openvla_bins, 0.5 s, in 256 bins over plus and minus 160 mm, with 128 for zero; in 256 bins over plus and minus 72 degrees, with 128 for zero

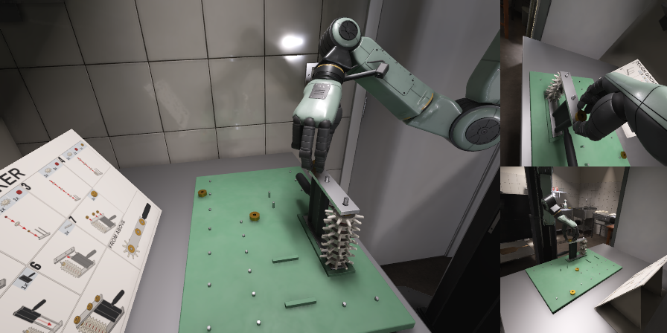R 150 -15 513, 3 89 46, -54 40 -74, 28, tips 19 33 149, 31 79 150, 8 80 150, -13 48 80. Base. Camera 422, -4 -89 -46

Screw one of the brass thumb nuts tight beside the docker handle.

127 128 128 129 126 127 46 128 133 128 128 124 128 128 124 128 128 128 128 128 128 128
